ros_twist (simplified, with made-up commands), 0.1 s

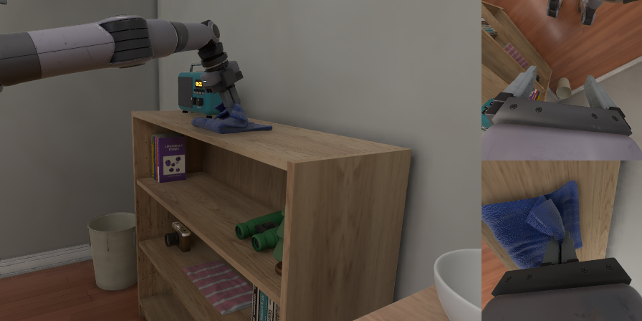R 550 -617 952, 31 -32 -90, 64 -63 44, 8. L 339 -44 1206, 0 0 -100, 0 100 0, 94. Camera -438 -872 1037, 95 23 -21, 24 -97 3

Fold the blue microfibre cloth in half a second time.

right_twist: {linear: {x: 0.020, y: -0.012, z: -0.027}, angular: {x: 0.02, y: -0.08, z: 0.00}}
right_gripper: {position: 0.024}
left_twist: {linear: {x: 0.000, y: 0.000, z: 0.000}, angular: {x: 0.00, y: 0.00, z: 0.00}}
left_gripper: {position: 0.094}
